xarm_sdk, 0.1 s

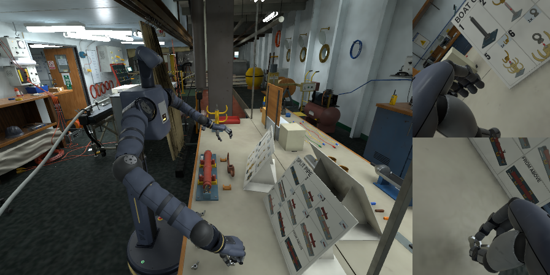R 492 -574 38, 4 -2 -100, 88 48 3, 1, tips 15 35 124, 17 59 125, 6 44 65, -10 41 57, -21 40 52. L 472 309 153, 40 9 -91, -91 16 -38, 63, tips 15 -8 124, 20 -86 125, 4 -86 125, -12 -87 121, -27 -88 110. Base. Camera 469 -1066 708, -10 92 -37, 100 9 -3
right.set_servo_cartesian([492.1, -573.9, 38.5, 178.4, 2.2, 118.7])
right.set_gripper_position(12)
right.move_thumb(15.3, 35.3, 124.5)
right.move_index(16.6, 59.5, 125.3)
right.move_middle(6.5, 43.9, 65.1)
right.move_ring(-9.6, 40.5, 57.3)
right.move_little(-21.3, 40.2, 52.3)
left.set_servo_cartesian([471.6, 309.1, 153.4, -157.4, 8.4, -96.5])
left.set_gripper_position(561)
left.move_thumb(15.3, -7.6, 124.0)
left.move_index(20.5, -86.3, 125.2)
left.move_middle(4.1, -85.8, 125.4)
left.move_ring(-12.2, -86.8, 121.3)
left.move_little(-27.1, -87.5, 109.7)
base.move(0.0, 0.0, 0.0)

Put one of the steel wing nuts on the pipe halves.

right.set_servo_cartesian([485.1, -532.4, 50.8, 175.2, 6.2, 125.3])
right.set_gripper_position(0)
right.move_thumb(17.0, 47.3, 121.0)
right.move_index(17.8, 48.4, 121.4)
right.move_middle(6.5, 44.4, 64.0)
right.move_ring(-10.1, 41.1, 56.7)
right.move_little(-21.1, 40.7, 51.9)
left.set_servo_cartesian([471.1, 309.4, 153.5, -157.4, 8.4, -96.5])
left.set_gripper_position(566)
left.move_thumb(14.7, -7.1, 124.1)
left.move_index(20.5, -86.1, 125.2)
left.move_middle(4.0, -85.8, 125.6)
left.move_ring(-12.1, -87.0, 121.5)
left.move_little(-27.5, -90.8, 108.4)
